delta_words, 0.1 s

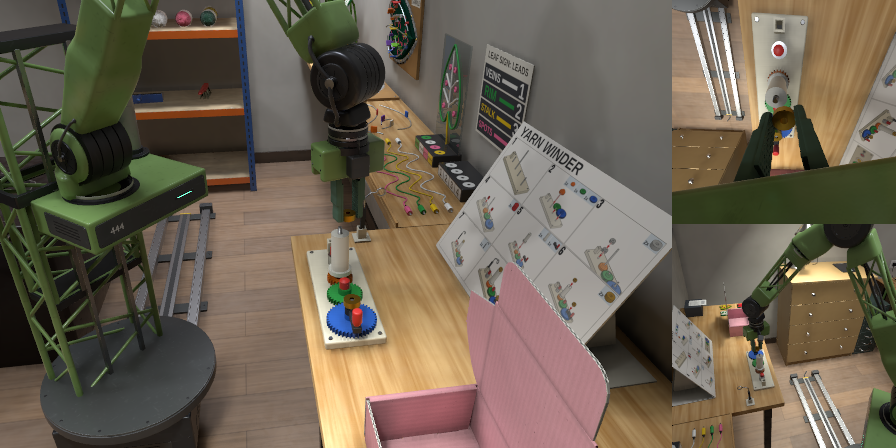R 21 431 801, 1 100 -1, 90 -1 45, 26. Base. Camera 580, 0 48 88, 100 0 0

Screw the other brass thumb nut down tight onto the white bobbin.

R left 13 down 7 away 7 ccw 11 close 9 B500500500
